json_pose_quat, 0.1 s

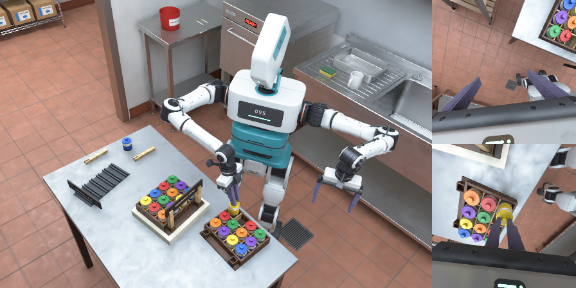R 463 1 127, 6 25 -97, -97 25 0, 17. L 432 378 249, 0 0 -100, -1 -100 0, 128. Base. Camera 1437 205 1406, -69 -22 -69, -33 94 4
{"right": {"position": [0.463, 0.001, 0.127], "rotation": [0.102, -0.606, 0.784, 0.080], "gripper": 0.017}, "left": {"position": [0.432, 0.378, 0.249], "rotation": [0.001, 1.000, -0.004, 0.001], "gripper": 0.128}, "base": [0.000, 0.000, 0.000]}

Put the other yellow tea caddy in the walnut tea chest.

{"right": {"position": [0.464, 0.002, 0.121], "gripper": 0.000}}
